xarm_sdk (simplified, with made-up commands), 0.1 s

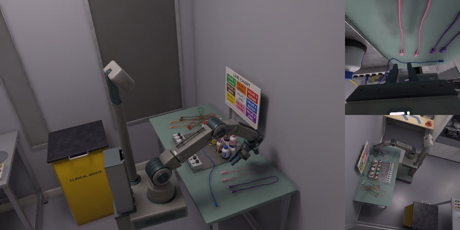R 542 151 85, -71 1 -71, -1 -100 -1, 25. Base. Camera -50 -1080 1295, 16 83 -53, 97 -24 -9
arm.set_servo_cartesian([541.9, 150.9, 84.7, -179.4, 44.9, 0.0])
arm.set_gripper_position(195)
base.move(0.0, 0.0, 0.0)

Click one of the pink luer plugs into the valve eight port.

arm.set_servo_cartesian([542.0, 150.8, 69.3, -180.4, 45.2, -2.0])
